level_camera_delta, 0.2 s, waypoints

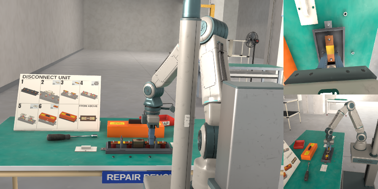R 57 447 1310, 0 100 0, 9 0 -100, 23. Base. Camera 1339, 1 18 98, 100 -4 0

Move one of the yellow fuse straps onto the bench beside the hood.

R500495500500500500477 B500500500
